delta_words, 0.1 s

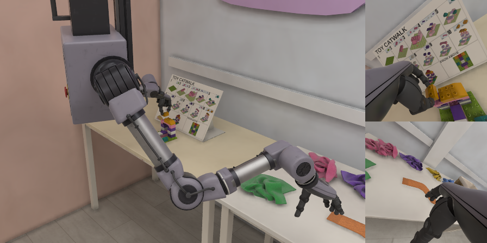R 415 714 927, 0 100 0, 95 0 32, 96, tips 15 -12 123, 26 105 124, 5 106 125, -16 106 122, -40 102 103. L -93 795 1902, 1 100 -1, -60 0 -80, 14, tips 15 -25 124, 22 -64 125, 5 -45 63, -12 -43 56, -28 -40 51. Base. Camera 910, 0 41 91, 100 -1 0

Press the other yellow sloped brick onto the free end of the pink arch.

R right 0t500500500 L right 0 tipaway 0 close 14t508464485i497534482r500500500l500500500 B500500500
